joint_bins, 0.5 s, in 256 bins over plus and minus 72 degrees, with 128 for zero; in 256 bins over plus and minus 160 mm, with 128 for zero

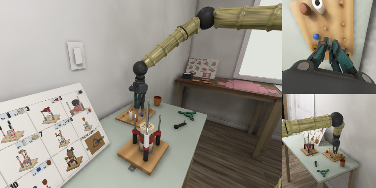R joints 106 52 38 84 -72 -52 -11, 779 -506 67, 0 1 -100, 53 -85 -1, 14. Torso joints 751. Base. Camera 769 244 423, 0 -94 -35, -100 -1 3

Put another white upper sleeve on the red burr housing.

136 130 127 134 127 123 131 18 128 128 128 128
